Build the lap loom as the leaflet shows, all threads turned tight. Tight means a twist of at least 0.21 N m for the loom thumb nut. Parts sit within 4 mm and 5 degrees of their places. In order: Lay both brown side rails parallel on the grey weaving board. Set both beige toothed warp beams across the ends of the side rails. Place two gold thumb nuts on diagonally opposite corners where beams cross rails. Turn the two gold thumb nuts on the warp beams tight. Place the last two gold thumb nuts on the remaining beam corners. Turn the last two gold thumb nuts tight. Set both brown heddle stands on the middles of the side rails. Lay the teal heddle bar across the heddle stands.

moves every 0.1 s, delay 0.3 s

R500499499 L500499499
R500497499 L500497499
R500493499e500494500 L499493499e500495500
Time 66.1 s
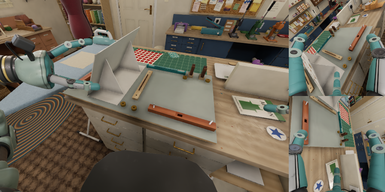C545 R591545309461547579573463558142t500418647i571541647m429541647e641579244 L459546327586529542544499410142t500582647i571459647m429459647e378591292 E507544

R499487499e500488500 L499487499e500489500
R499480498e500481500 L499480498e500482499
R499474498e500475500 L500474498e500476501
R500468498e501469500 L500469498e500470503
R500468499e501469501 L500469499e500470503
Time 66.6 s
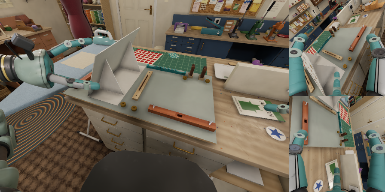C545 R591545309461547579573463558142t500418647i571541647m429541647e641579244 L459546327586529542544499410142t500582647i571459647m429459647e378590293 E507544

R500471499e501472501 L499471499e500473501
R499474499e500475500 L499474499e500475500
R499474499e500475500 L499474499e500475500
R499475499e500477500 L500475499e501477500
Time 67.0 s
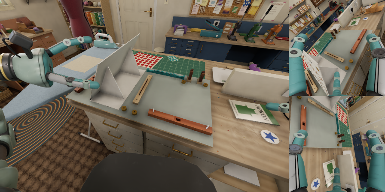C545 R592543309461547579573463558142t500418647i571541647m429541647e642576244 L459544327586529542544499410142t500582647i571459647m429459647e378588293 E507544

R500474499e499476501 L500474499e501476500
R500474499e499476501 L500474499e501475499
R500472498e500473500 L499472499e500473500
R499474498e500475500 L499474498e500475500
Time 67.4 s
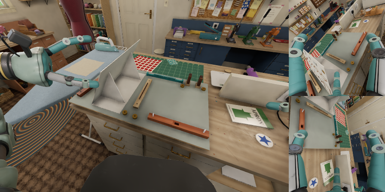C545 R591543309461547579573463558142t500418647i571541647m429541647e642577244 L459544327586529542544499410142t500582647i571459647m429459647e378589293 E507544

R499474498e500475500 L499474498e500476501
R499475499e500477501 L500476498e501477500
R500475499e500476500 L500475499e501476500
R500476499e499477500 L500476499e501477499
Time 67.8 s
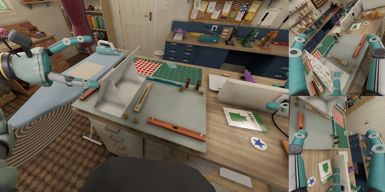C545 R591543309461547579573463558142t500418647i571541647m429541647e642576244 L459544327586529542544499410142t500582647i571459647m429459647e378588293 E507544

R500474499e499476500 L499474499e501476500
R499475499e499477501 L499475499e501477499
R499479498e498481501 L499478499e501480497
R499486498e498488501 L500485499e501487497
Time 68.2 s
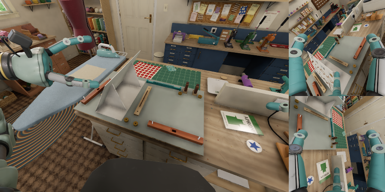C545 R592544309461547579573463558142t500418647i571541647m429541647e642576243 L459544327586529542544499410142t500582647i571459647m429459647e378588293 E507544

hold
R500497499
hold
hold
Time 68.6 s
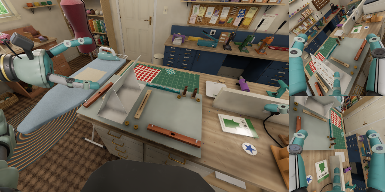C545 R591545309461546579573463558142t500418647i571541647m429541647e641580244 L459546327586529542544499410142t500582647i571459647m429459647e378590292 E507544

hold
L499498498
B500500499
B503503491
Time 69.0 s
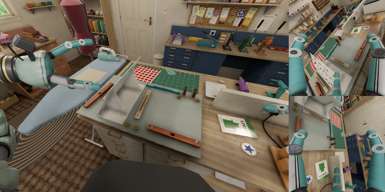C545 R591545309461547579573463558142t500418647i571541647m429541647e641580244 L459546327586529542544499410142t500582647i571459647m429459647e378591292 E507544

B508507475
B514512456
B518516442
B520518437
B519517440
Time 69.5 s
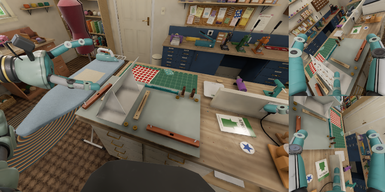C545 R591545310461546579573463558142t500418647i571541647m429541647e640580243 L459546327586529542544499410142t500582647i571459647m429459647e378591297 E507544

B516514451
B510509468
hold
hold
